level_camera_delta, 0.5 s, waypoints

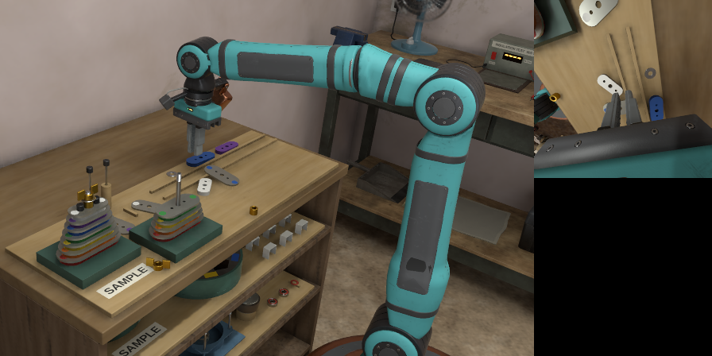R -104 663 1374, 0 100 -1, -79 1 61, 10. Camera 772, 5 47 88, 99 -10 0

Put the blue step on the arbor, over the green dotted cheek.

R507551630501503500500
